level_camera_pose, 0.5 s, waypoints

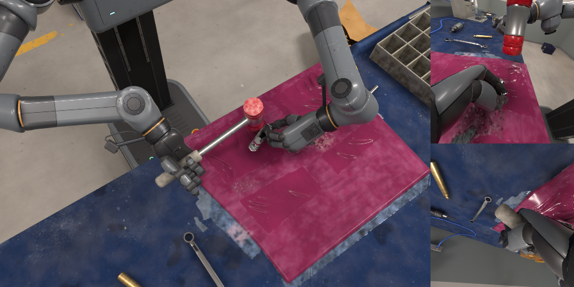R -41 724 253, 59 -9 -81, 26 96 9, 0, tips 22 59 109, 25 42 66, 6 40 66, -12 28 59. L 140 823 456, -51 71 49, 60 -11 79, 0, tips 17 -40 122, 24 -54 124, 6 -53 123, -14 -43 56. Camera 862, 0 89 45, 100 0 0
R490681313559491419526596509000t500500500i500500500m500500500r500500500 L535706364449571549560489579000t500500500i500500500m500500500r500500500

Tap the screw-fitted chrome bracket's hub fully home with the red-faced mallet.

R491679317551478417544590503000t503511493i500500493m500503497r500500499 L534706364450571549561488579000t506465478i499512495m500521486
